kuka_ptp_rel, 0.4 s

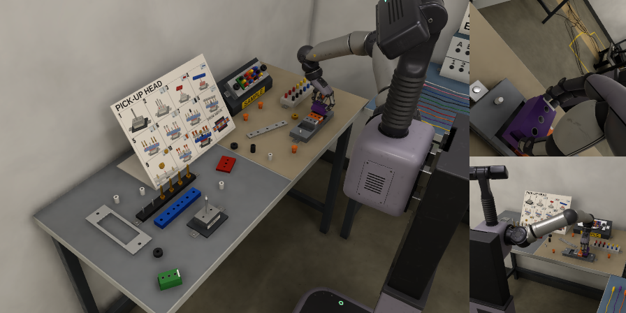R joints 131 57 11 74 125 91 -3, 385 -456 923, 10 -1 -99, -99 9 -11, 47, tips 13 10 104, 20 69 105, 5 69 105, -8 36 46. Torso joints 785. Base. Camera -60 872 1833, 40 -64 -65, -85 -53 0

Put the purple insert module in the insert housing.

PTP_REL {A1 -2.85, A2 -0.66, A3 0.94, A4 -1.49, A5 0.76, A6 -0.33, A7 -0.65}
GRIP(32.0)
